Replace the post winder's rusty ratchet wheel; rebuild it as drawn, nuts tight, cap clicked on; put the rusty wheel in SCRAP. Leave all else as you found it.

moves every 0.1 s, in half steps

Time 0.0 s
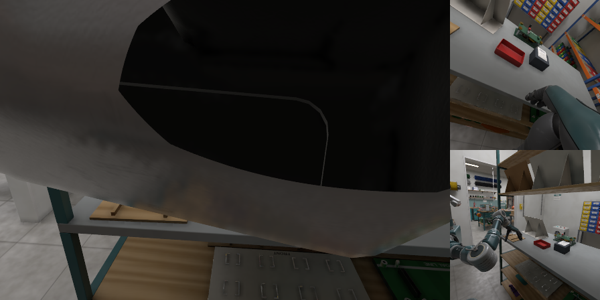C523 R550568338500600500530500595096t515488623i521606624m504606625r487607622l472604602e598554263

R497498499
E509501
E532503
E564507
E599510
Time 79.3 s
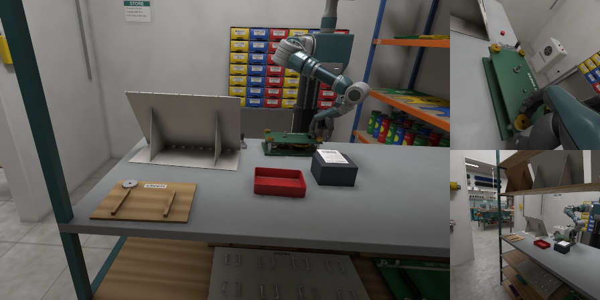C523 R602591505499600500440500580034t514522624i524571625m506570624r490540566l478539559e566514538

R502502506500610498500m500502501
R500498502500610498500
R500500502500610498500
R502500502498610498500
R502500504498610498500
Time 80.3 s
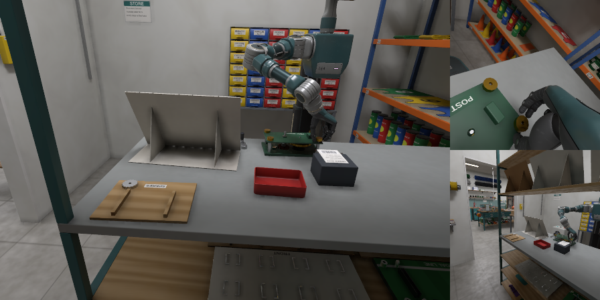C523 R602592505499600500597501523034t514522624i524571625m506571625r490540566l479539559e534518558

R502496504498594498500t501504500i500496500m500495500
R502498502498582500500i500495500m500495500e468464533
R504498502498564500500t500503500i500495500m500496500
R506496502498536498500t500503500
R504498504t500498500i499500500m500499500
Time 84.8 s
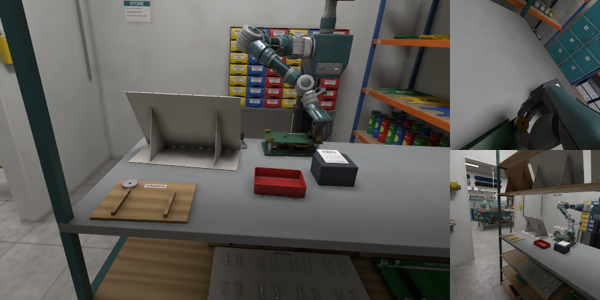C523 R602591505500600500553500415020t514527624i523563625m506562625r490543556l478542551e528501564

R506472504t504508498i499496498m500498499e489498511
R504464504t503507499i499496499e487502515
R500468502t500505499i499496499m500499500l501499501e489504513
R500476500t500508498i499494498m500498499r500500501e489504511
R508488496500502500500t500509498
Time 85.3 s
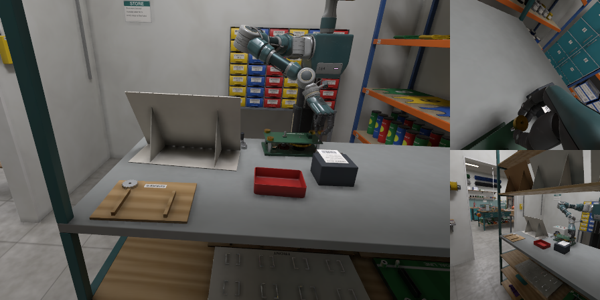C523 R602584505500600500553500415020t516527624i523564625m506562625r490543557l478541551e526501567

R518496491500504500500t500508498i499494498r500500499
R535498478500508500500t500509498
R550498466500512500500t501511497i499493498m500497499l500501499
R564498453500516500500t501512497
R575500446500518500500m500496499
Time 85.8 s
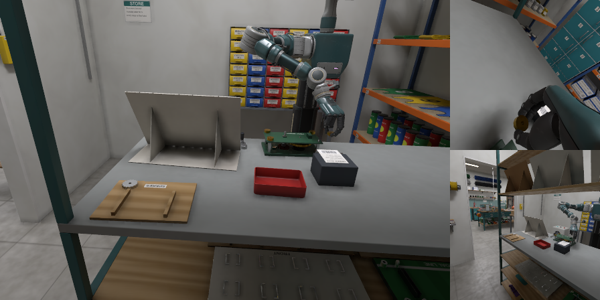C523 R612584498500600500546500411020t515528624i523563625m506562625r490543556l478542551e534502557

R583498440498520500500t501511497
R585498440498520500500e591504436
R583496440498520500500e595504443
R581498440498520500500t500510498m500497499
R579506442500522500500
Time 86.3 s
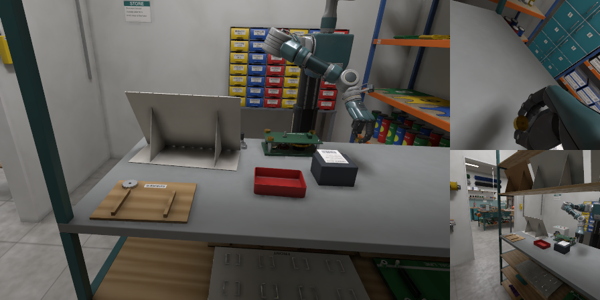C523 R633584481500600500529500404019t515528624i523563625m506562625r490543556l478542551e558504542

R577514444500522500500t500509498
R558538459498514500500t501508498i499495499m500498499
R537560476498506500500t501507498
R514572491t501506498i500496499
R504568498t501505499r500500501l500499501
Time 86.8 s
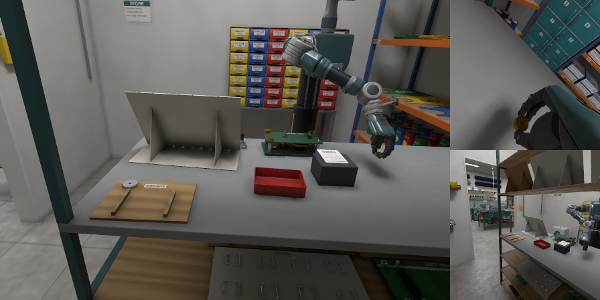C523 R646595471500600501518501402020t514528624i523564625m506562625r490543556l478542551e575513536

R500552502t501507498i499495498
R500534504t501510498i499493498m500496499
R502514504t501512497
Rt501515496i499491498m500495498l501501500
R502498502t501514497i499492498r499500499
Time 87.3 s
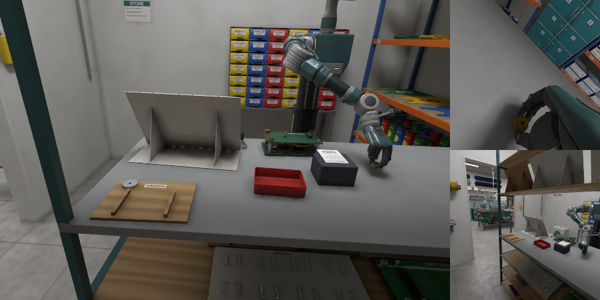C523 R646604471500600500519500402019t514528624i524563625m506562625r490543557l478541552e577518536

Rt501511497m500496498
Rt502508498i499495498m500497499l500500499
R502504502t501506499i499496499m500499500
R502510502t501504499i499497499r500500501l500499500
R502518504l501499501
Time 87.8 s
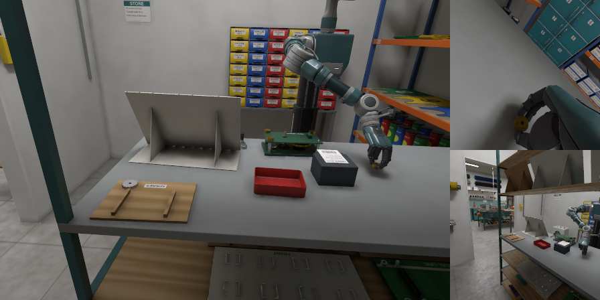C523 R646605471500600500519500402020t514527624i524563625m506562626r489543556l478542551e577519536

R502524504i499497499r500499502l501499502
R502522502r500499502
R502514502
Rt500502500i500499500m500499500r500501499
Rt500499500i501500500m500501500l500500499
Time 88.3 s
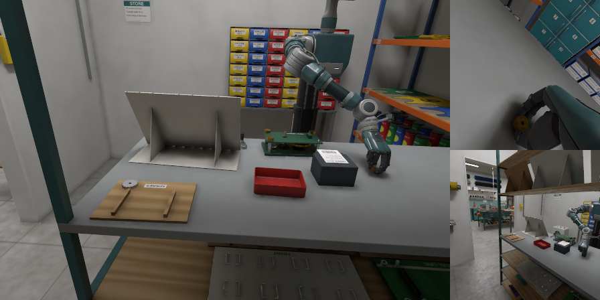C523 R646609471500600500519500402021t514527624i523564625m506562626r490542558l478541553e579522536

R500500502t500498500i500501500
Rt500498500i500502500m500502500
Rt500498500i500503500m500503500
Rt500495500i500506500m500507500r500499501l500500501
Rt501493500i500506500m500510500r500500502
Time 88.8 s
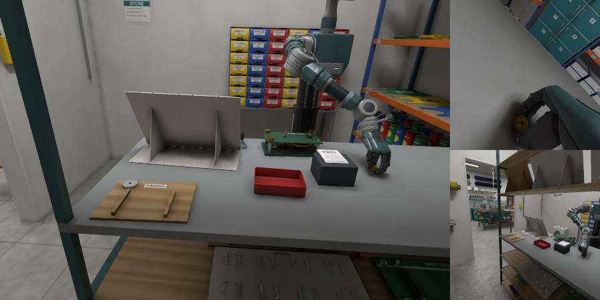C523 R646609471500600500519500402028t514524624i524567625m506566625r490542557l478541552e579522536

Rm500507500r500497504l501499505
Rt501496500m500503500r500498506
Rt500500501r500499505l501499502
Rt500503500r500500504l500500502
Rt500503500r500500503l500500503
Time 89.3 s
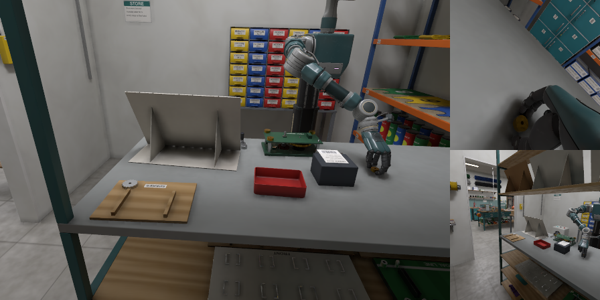C523 R646609471500600500519500402038t515519625i524572625m506572625r490540564l479539556e579522536

Rt500503500l501499502
Rt500502500l500500502
R502498502t500502500l500500501
R502490502t500502500l500500501
R502478502
R502454502
